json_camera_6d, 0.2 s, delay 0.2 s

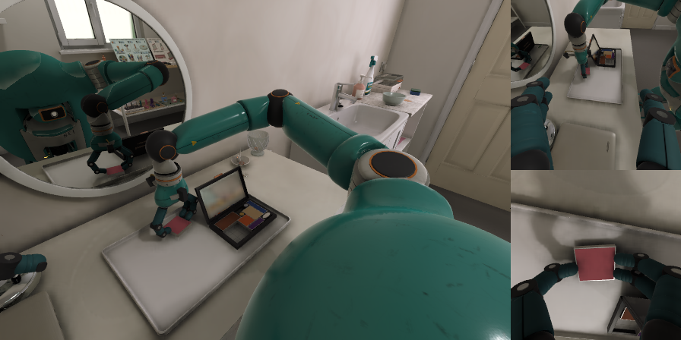R -210 148 645, -4 85 52, 47 -44 76, 46, tips 0 -32 131, 12 31 132, -12 31 131. L -291 66 272, 42 10 90, 82 39 -42, 126, tips 0 75 145, 12 -74 147, -12 -74 147. Base. Camera 1266, 4 -85 -52
{"right": {"position": [-0.210, 0.148, 0.645], "rotation": [-0.879, -0.277, 0.387, 0.475, -0.440, 0.762], "gripper": 0.046, "thumb": [0.000, -0.032, 0.131], "index": [0.012, 0.031, 0.132], "middle": [-0.012, 0.031, 0.131]}, "left": {"position": [-0.291, 0.066, 0.272], "rotation": [0.399, -0.913, -0.082, 0.817, 0.395, -0.421], "gripper": 0.126, "thumb": [0.000, 0.075, 0.145], "index": [0.012, -0.074, 0.147], "middle": [-0.012, -0.074, 0.147]}, "base": [0.000, 0.000, 0.000]}

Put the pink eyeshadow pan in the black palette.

{"right": {"position": [-0.210, 0.147, 0.644], "rotation": [-0.879, -0.277, 0.388, 0.475, -0.440, 0.762], "gripper": 0.031, "thumb": [0.000, -0.028, 0.128], "index": [0.012, 0.029, 0.130], "middle": [-0.012, 0.029, 0.130]}, "left": {"position": [-0.291, 0.066, 0.273], "rotation": [0.399, -0.913, -0.081, 0.817, 0.395, -0.421], "gripper": 0.126, "thumb": [0.000, 0.075, 0.145], "index": [0.012, -0.074, 0.147], "middle": [-0.012, -0.074, 0.147]}, "base": [0.000, 0.000, 0.000]}
